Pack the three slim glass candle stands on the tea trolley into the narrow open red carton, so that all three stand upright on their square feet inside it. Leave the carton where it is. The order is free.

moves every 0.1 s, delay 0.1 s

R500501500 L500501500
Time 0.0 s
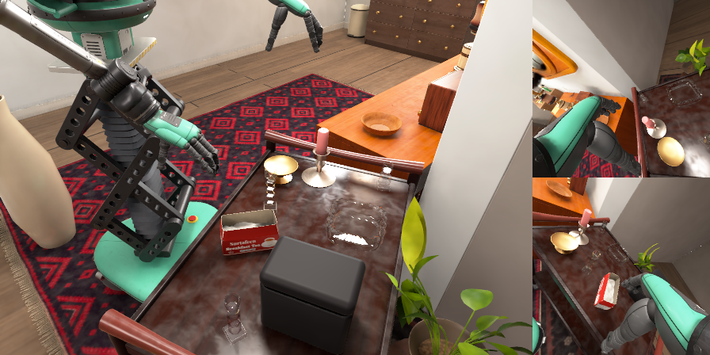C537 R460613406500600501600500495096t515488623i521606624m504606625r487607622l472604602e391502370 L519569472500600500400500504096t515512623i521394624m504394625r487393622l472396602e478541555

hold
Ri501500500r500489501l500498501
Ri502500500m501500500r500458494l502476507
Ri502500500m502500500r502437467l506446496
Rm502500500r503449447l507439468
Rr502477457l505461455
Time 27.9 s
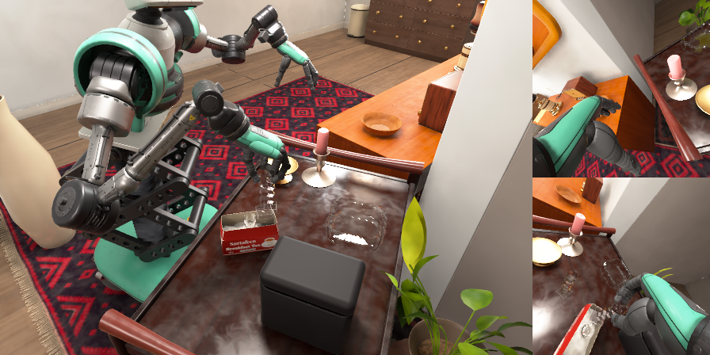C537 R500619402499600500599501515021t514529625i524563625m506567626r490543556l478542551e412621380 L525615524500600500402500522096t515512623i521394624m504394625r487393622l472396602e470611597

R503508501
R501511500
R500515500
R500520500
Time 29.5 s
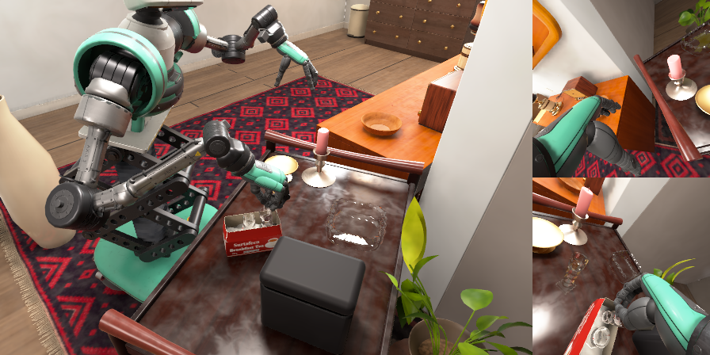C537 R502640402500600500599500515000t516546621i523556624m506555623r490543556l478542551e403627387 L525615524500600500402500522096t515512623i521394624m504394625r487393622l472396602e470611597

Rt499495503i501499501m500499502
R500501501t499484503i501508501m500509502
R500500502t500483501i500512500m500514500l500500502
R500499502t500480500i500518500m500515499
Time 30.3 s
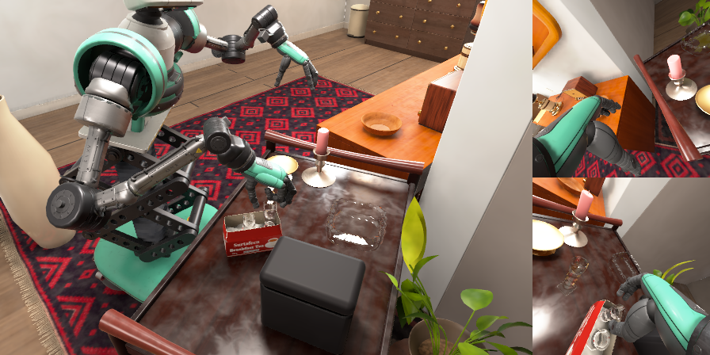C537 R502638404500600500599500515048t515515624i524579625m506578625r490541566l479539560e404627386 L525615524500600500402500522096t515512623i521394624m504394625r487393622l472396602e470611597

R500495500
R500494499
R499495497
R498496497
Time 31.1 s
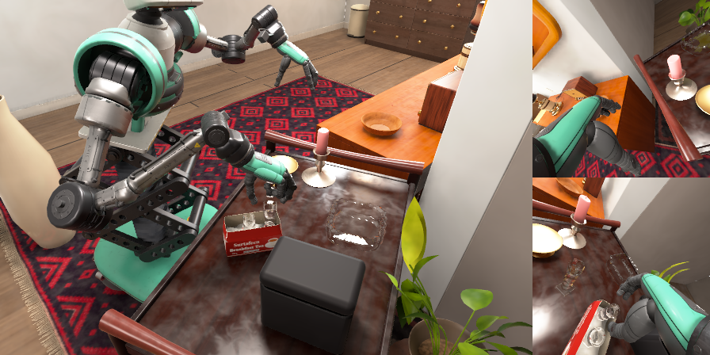C537 R502635402500600500599500515050t515514624i524579625m506579625r490541566l479539560e406626385 L525615524500600500402500522096t515512623i521394624m504394625r487393622l472396602e470611597

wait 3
R500503499500499500500
R500506499500497500500
R500511498500495500500
R501515498500494500500
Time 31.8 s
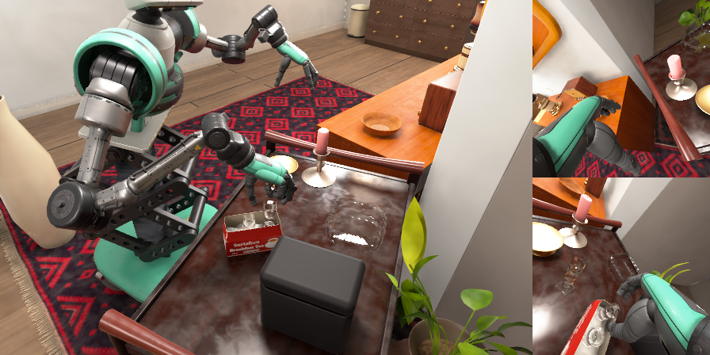C537 R502636402500600500598500518050t515514624i524579625m506579625r490541566l479539560e405626385 L525615524500600500402500522096t515512623i521394624m504394625r487393622l472396602e470611597

R501517498500495500500
R501518498t500504500i500497500m500497500
R500516499t500506500i500495500m500495500
R500513500i500495500m500495500
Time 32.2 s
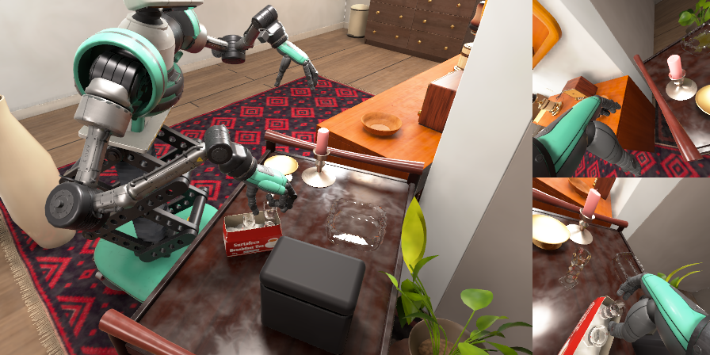C537 R502642401500600500597500523047t515516624i524578625m506578625r490541566l479539560e403627386 L525615524500600500402500522096t515512623i521394624m504394625r487393622l472396602e470611597

Rt500504500i500495500m500495500
R500504500t500504500i500495500m500495500
Rt500504500i500495500m500495500
Rt500504500i500495500m500495500
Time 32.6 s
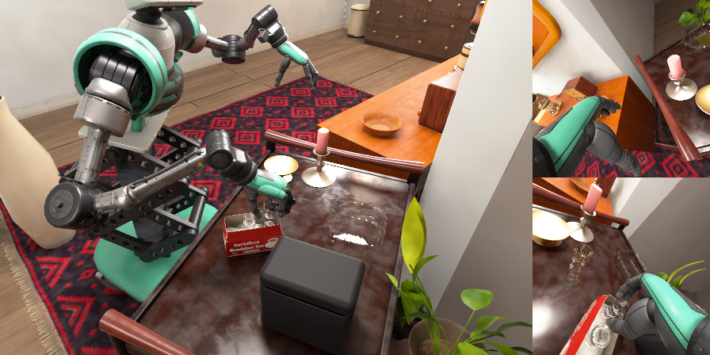C537 R502645401500600500597500523035t515521624i524571625m506571625r490541566l479539560e402628387 L525615524500600500402500522096t515512623i521394624m504394625r487393622l472396602e470611597

Rt500504500i500495500m500495500
Rt500504500i500495500m500495500
Rt500505500i500495500m500495500
Rt499500500i500500499m500495500
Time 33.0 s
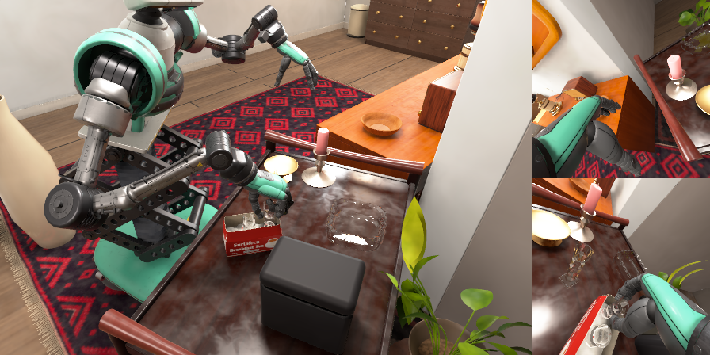C537 R502645401500600500597500523025t515525625i524566626m506565625r490541566l479539560e402628388 L525615524500600500402500522096t515512623i521394624m504394625r487393622l472396602e470611597

Rt500506498i499497499m500498499l500500499
R499501500t501513496i499494498m500496497r500500497l500500497
Rt501516496i499493499m500495497l501500497
Rt501512498i499494499r500500497
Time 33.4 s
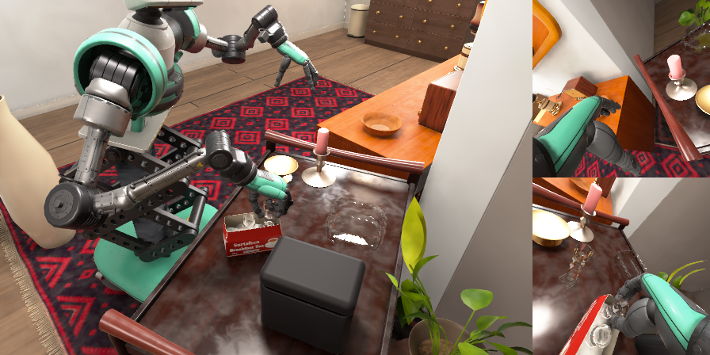C537 R502645401500600500597500523023t515527624i524565625m506565625r490541564l478539558e402628388 L525615524500600500402500522096t515512623i521394624m504394625r487393622l472396602e470611597

Rt501511497r500500497l501501497
Rt501512497i499493498
Rr500500497
R500500500500501500500r500500497l500500498
R499499500500503500500t501513497m499494498l500500498
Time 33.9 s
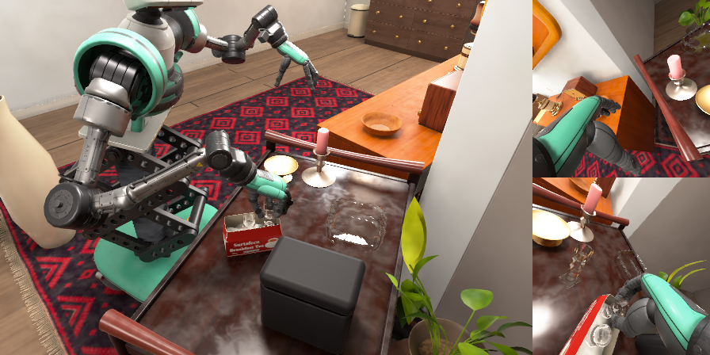C537 R502645401500600500597500523023t515527624i524565625m506565625r490541560l479540554e402628388 L525615524500600500402500522096t515512623i521394624m504394625r487393622l472396602e470611597

R498498500500504500500r500501497l500500498
R496499500500505500500i499493498m500493498l500501498
R494500500500504500500t501514496
R494500500t501515496i499492498r499501499l500501499
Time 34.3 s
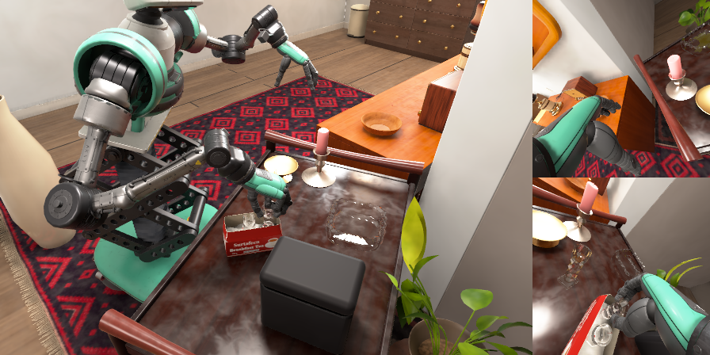C537 R501644401500600500598500518022t515527624i524565625m506564625r490541557l479540552e401628388 L525615524500600500402500522096t515512623i521394624m504394625r487393622l472396602e470611597

R494499500
R494500500t502516496m499492497r499501499l500501500
R493501500r500501499
R494500499
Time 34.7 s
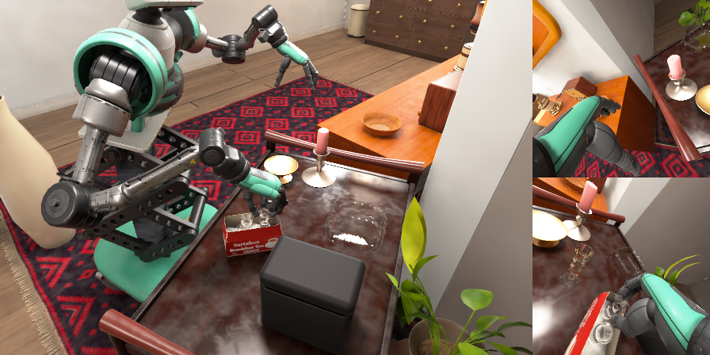C537 R499644401500600500599500516022t515527624i524565625m506564625r490542556l478541551e399629390 L526615524500600500402500522096t515512623i521394624m504394625r487393622l472396602e470611597

R494500499
R495501499
R496501499
hold
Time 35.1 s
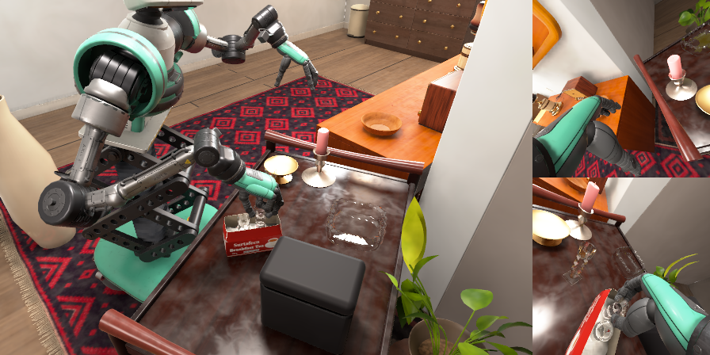C537 R497644401500600500599500516022t515528624i524565625m506564625r490543556l478542551e397629391 L525615524500600500402500522096t515512623i521394624m504394625r487393622l472396602e470611597

hold
hold
R500501500500497500500
R500501500500491500500
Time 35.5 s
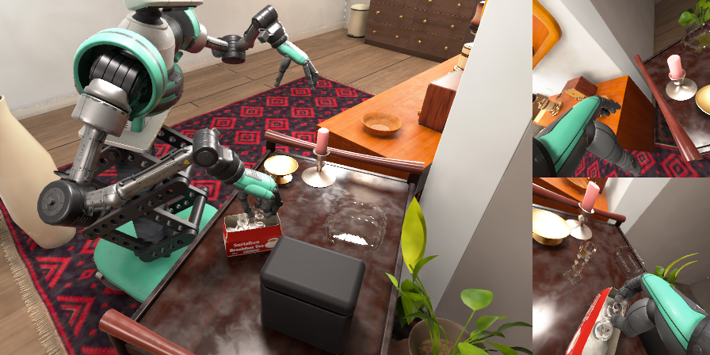C537 R496644401500600500599500516022t515528624i524565625m506564625r490543556l478542551e396629391 L525615524500600500402500522096t515512623i521394624m504394625r487393622l472396602e470611597

R500500499500485500500
R500500498500483500500
R499501498500483500500
R497501499500485500500
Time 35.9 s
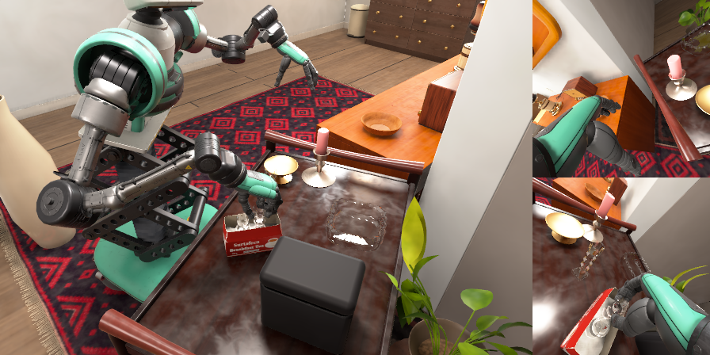C537 R496644400500600500594500535022t515528624i524565625m506564625r490543556l478542551e397628389 L525615524500600500402500522096t515512623i521394624m504394625r487393622l472396602e470611597

R496501499500488500500
R494501499
R494501499500498501500
R494500499
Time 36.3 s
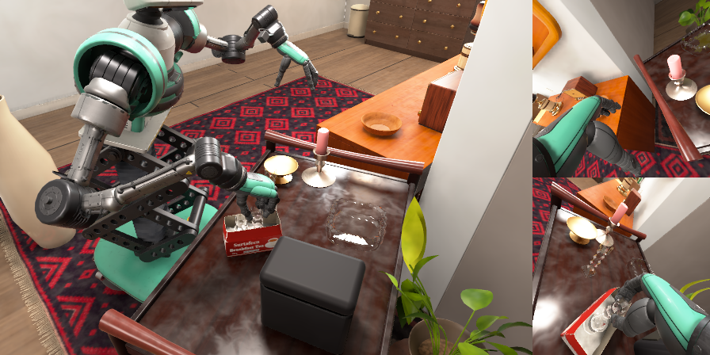C537 R495644400500600500588500548022t515528624i524565625m506564625r490543556l478542551e398627388 L526615524500600500402500522096t515512623i521394624m504394625r487393622l472396602e470611597

R494500499
R493501499
R494501499
R495500499
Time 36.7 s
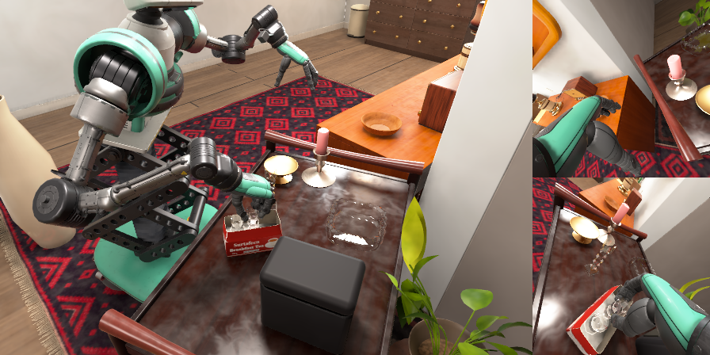C537 R492644399500600500588500548022t515528624i524565625m506564625r490543556l478542551e396627389 L525615524500600500402500522096t515512623i521394624m504394625r487393622l472396602e470611597

R497500499
R498501500
hold
hold
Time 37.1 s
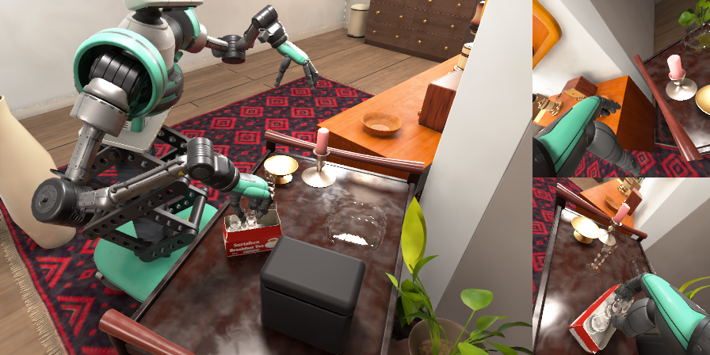C537 R491644399500600500588500548022t516528624i524565625m506564625r490543556l478542551e395627390 L525615524500600500402500522096t515512623i521394624m504394625r487393622l472396602e470611597

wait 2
R500504500
R500506500
R499507500
R499500500
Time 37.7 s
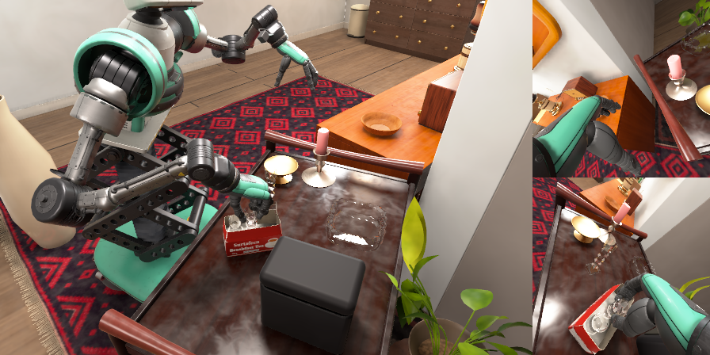C537 R491645399500600500588500548022t515528624i524565625m506564625r490543556l478542551e395627390 L525615524500600500402500522096t515512623i521394624m504394625r487393622l472396602e470611597

Ri498491497
hold
hold
hold
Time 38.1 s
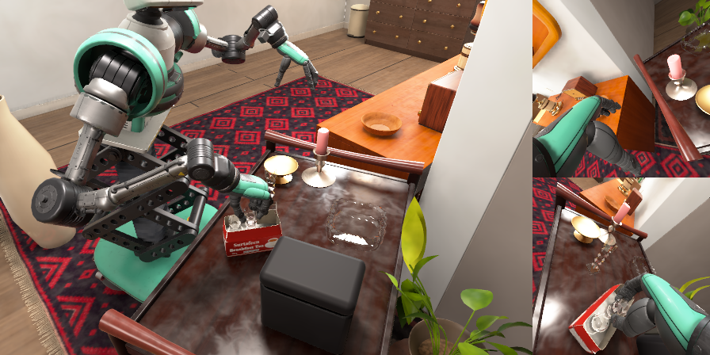C537 R491644399500600500588500548022t515527624i523565625m505564625r490543556l478542551e395627390 L526615524500600500402500522096t515512623i521394624m504394625r487393622l472396602e470611597

hold
R500502500t500508498i500496499m500497499
Rt500501500i500500501m500499500
Rt500499500i500501500m500501500
R499502500t500498500i500501500m500501500
